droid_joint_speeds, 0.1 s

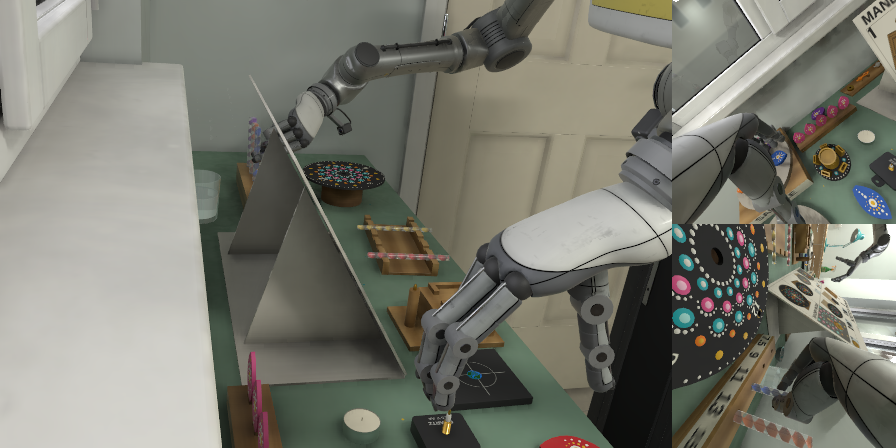R joints -4 48 -17 106 83 -28 -113, 566 -361 90, 84 -2 -55, 2 100 0, 0, tips 17 39 134, 17 61 135, 7 49 68, -11 47 60. L joints -15 41 9 131 36 -76 16, 434 468 199, 0 0 -100, -100 0 0, 104, tips 9 10 133, 25 -112 135, 6 -113 135, -11 -113 131. Torso joints 844. Base. Camera 647 840 463, -18 -91 -38, -98 16 9

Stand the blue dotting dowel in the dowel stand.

[0.01, -0.02, -0.01, -0.04, 0.04, 0.00, -0.06, 0.99, 0.000, -0.020, 0.005, -0.005, 0.021, 0.005, 0.000, 0.000, 0.000, 0.000, 0.000, 0.000, 0.00, 0.00, 0.00, 0.00, 0.00, 0.00, 0.00, 0.00, 0.000, 0.000, 0.000, 0.000, 0.000, 0.000, 0.000, 0.000, 0.000, 0.000, 0.000, 0.000, 0.000, 0.000, 0.000, 0.00]
